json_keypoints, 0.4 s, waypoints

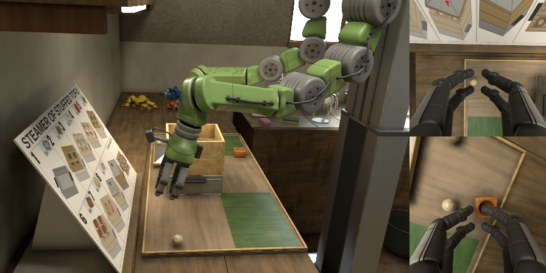R 526 -374 835, 17 -4 -98, 37 -92 10, 13, tips 18 -14 147, 18 14 146, -18 14 146, -18 -14 146. L 633 399 941, 30 0 -95, -1 -100 0, 13, tips 18 14 147, 18 -15 147, -18 -14 147, -18 14 147. Base. Camera 643 1201 1369, -11 -93 -34, -99 11 4
{"right": {"points": [505.3, -369.4, 952.7, 519.5, -359.0, 832.9, 531.5, -389.1, 836.1], "thumb": [18.4, -14.5, 146.8], "index": [18.4, 14.1, 146.4], "middle": [-18.4, 14.0, 146.4], "ring": [-18.4, -13.9, 146.1]}, "left": {"points": [597.4, 399.1, 1055.7, 633.3, 382.5, 941.3, 633.6, 415.1, 941.3], "thumb": [18.5, 13.9, 147.0], "index": [18.4, -14.7, 147.1], "middle": [-18.4, -14.2, 146.9], "ring": [-18.4, 14.2, 147.0]}, "base": [0.0, 0.0, 0.000]}

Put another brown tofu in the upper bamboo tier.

{"right": {"points": [504.6, -370.2, 937.1, 519.1, -359.7, 817.3, 531.2, -390.2, 820.7], "thumb": [18.4, -14.6, 146.9], "index": [18.4, 14.4, 146.6], "middle": [-18.4, 14.6, 146.5], "ring": [-18.4, -14.2, 146.2]}, "left": {"points": [597.5, 398.8, 1056.1, 633.4, 382.1, 941.6, 633.7, 414.9, 941.6], "index": [18.4, -14.8, 147.0], "middle": [-18.4, -14.2, 147.0], "ring": [-18.4, 14.1, 147.0]}}
